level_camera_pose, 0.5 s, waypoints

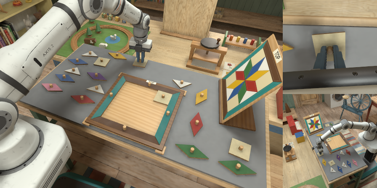R 0 644 875, 0 100 0, 96 0 -28, 13. Camera 680, 0 72 69, 100 -1 0
R500661469500600500596500472013

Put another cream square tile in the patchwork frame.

R499654467500600500596500472007
